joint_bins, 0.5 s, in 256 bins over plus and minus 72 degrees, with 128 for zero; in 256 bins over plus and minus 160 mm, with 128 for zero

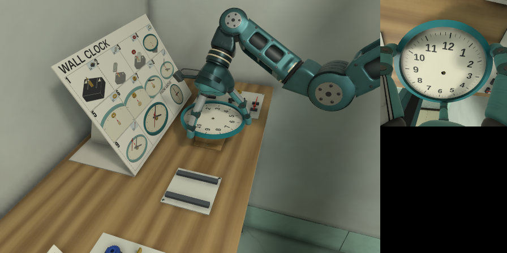R joints -41 35 82 42 -107 112, 397 369 922, 0 0 -100, 59 -81 0, 148, tips 0 -93 147, 81 47 147, -81 47 147. Torso joints 688. Base. Camera -207 576 1354, 79 -19 -58, -24 -97 -2

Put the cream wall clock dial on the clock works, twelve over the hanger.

128 127 126 128 130 127 255 128 129 128 128 128 128 127 128 128 128 128 128 128
